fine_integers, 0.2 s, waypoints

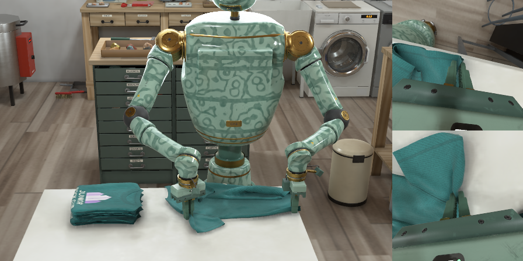R 452 -174 794, 0 1 -100, 51 -86 -1, 6. L 410 197 794, -1 1 -100, 100 4 0, 7. Base. Camera 2121 -178 1803, -92 2 -38, 2 100 1
45181,-17352,79402,-30206,-8286,11,641,41011,19740,79422,-21747,-22540,-41,720,0,0,0

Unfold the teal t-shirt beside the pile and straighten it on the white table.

45022,-17258,78956,-30192,-8295,77,740,40919,19813,79182,-21745,-22538,-37,220,-4,1,0
